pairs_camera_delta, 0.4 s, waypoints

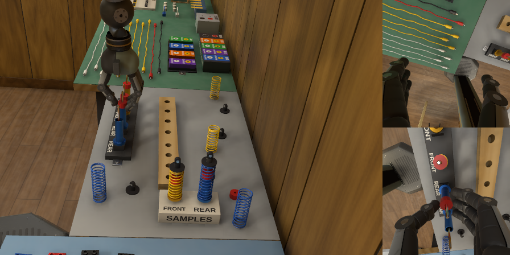R -179 -70 1019, -5 83 56, 100 3 3, 22, tips 0 -21 145, 23 18 146, 0 19 147, -23 18 146. L -247 -409 1248, -8 83 55, 27 55 -79, 126, tips 0 76 145, 23 -74 147, 0 -74 147, -23 -74 147. Base. Camera 1451, 8 -83 -55

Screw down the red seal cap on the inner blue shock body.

R: position x=-1 y=+0 z=+0 grip=-18 thumb thumb_x=+0 thumb_y=+15 thumb_z=-6 index index_x=+0 index_y=-7 index_z=-2 middle middle_x=+0 middle_y=-8 middle_z=-3 ring ring_x=+0 ring_y=-7 ring_z=-2 | L: position x=+0 y=+0 z=+0 | base forward=+0 left=+0 turn_left=+0.0
